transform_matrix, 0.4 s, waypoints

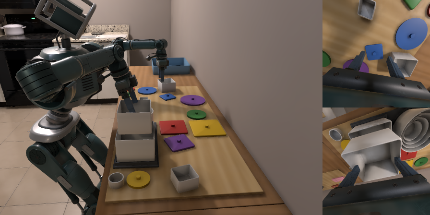R 360 -183 240, 29 6 -95, -15 99 1, 100. L 388 451 150, 0 -1 -100, -30 95 -1, 63. Base. Camera 570 -1016 625, -11 90 -42, 99 12 0
right matrix: -0.944 -0.153 0.292 0.360 -0.142 0.988 0.056 -0.183 -0.297 0.012 -0.955 0.240; gripper: 0.100
left matrix: -0.955 -0.298 -0.001 0.388 -0.298 0.955 -0.010 0.451 0.004 -0.009 -1.000 0.150; gripper: 0.063
base: 0.000 0.000 0.000

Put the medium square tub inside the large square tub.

right matrix: -0.944 -0.152 0.291 0.360 -0.142 0.988 0.056 -0.183 -0.296 0.012 -0.955 0.240; gripper: 0.104
left matrix: -0.925 -0.379 0.002 0.401 -0.379 0.925 -0.002 0.552 -0.001 -0.002 -1.000 0.146
